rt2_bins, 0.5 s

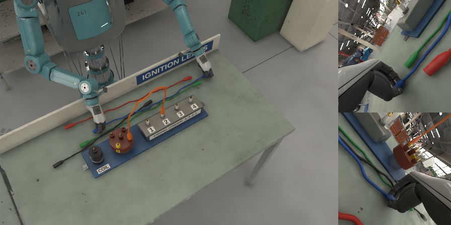R 502 -208 16, 6 -24 -97, 100 -6 8, 10, tips 12 33 124, 23 56 125, 5 60 125. L 509 445 16, 7 25 -97, -100 -1 -7, 10, tips 14 -33 124, 24 -57 125, 5 -58 125. Base. Camera 1338 -361 1390, -45 30 -84, 54 84 2

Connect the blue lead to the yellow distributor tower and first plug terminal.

0 129 130 149 134 128 128 255 128 119 134 128 133 131 128 131 129 128 127 148 122 128 130 255 128 133 132 128 125 130 128 126 129 128 128 128
